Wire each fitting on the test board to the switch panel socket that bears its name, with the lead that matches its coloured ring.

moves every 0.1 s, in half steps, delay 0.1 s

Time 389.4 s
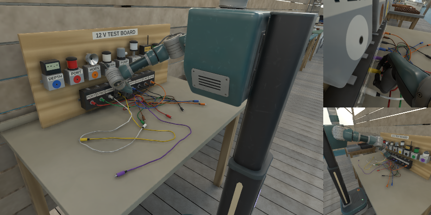C528 R443623518462586534567500575003t515534606i518560609m506545563r490543556l478542551e515545495

Rt502494500m500499507r500499503l500499503
Rt502496501m500498507r500498506l501498505
Rt501500501i500501500m500500506r500500504l500499503
R507492492t501498501i500502500m500500505r500500504l501498504
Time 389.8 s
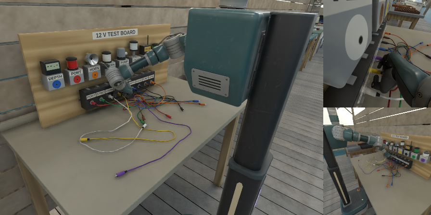C528 R443623518462586534567500575011t517528606i517566608m506543570r490541561l478540555e515545495

R524476479r500500502
R544460463r500500502l501499503
R565450446r500500502
R570454440502506499500
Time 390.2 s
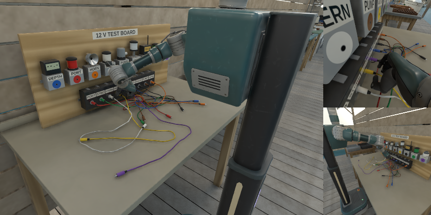C528 R449617513462586534567500575014t517526607i517567608m506543574r490541564l479539559e519542499

R559468443500526497500r500499501e505488506
R542480454499544498500r500499501e476486489
R527488463499552498500e461478480
R522492473499554498500e459480477
